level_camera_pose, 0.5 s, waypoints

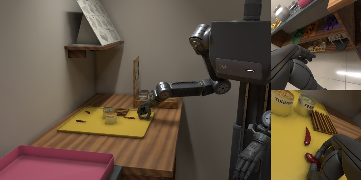R 41 518 1448, -14 99 -10, -72 -3 69, 4, tips 15 27 90, 15 49 91, 5 38 54, -9 35 48, -18 35 43. L 383 518 896, 0 100 0, 86 0 51, 81, tips 13 10 103, 18 -89 104, 3 -90 105, -11 -90 102, -24 -88 86. Base. Camera 521, 0 24 97, 100 0 0
R510629612486599490428497569004t500500500i500500500m500500500r500500500l500500500 L596630474500600500586500551081t500500500i500500500m500500500r500500500l500500500 B500500500

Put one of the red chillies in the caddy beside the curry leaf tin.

R530618645487599494402487514000t500504498i501497499 L596629474500600499586500551081
